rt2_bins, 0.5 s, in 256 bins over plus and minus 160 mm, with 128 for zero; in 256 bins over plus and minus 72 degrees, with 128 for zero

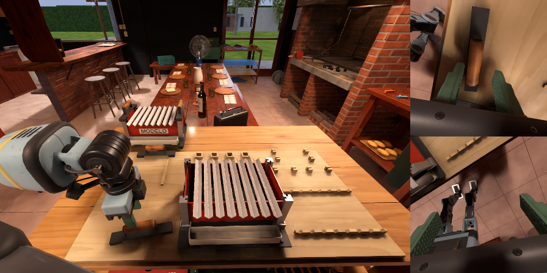R 350 -253 334, 0 0 -100, 0 -100 0, 110. L 292 276 107, 1 0 -100, 92 39 1, 40. Base. Head 17 34. Camera 104 26 525, 79 24 -56, 29 -96 0

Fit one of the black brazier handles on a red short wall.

0 128 128 128 128 128 128 0 124 130 125 128 128 136 162 128 128 128 128 128
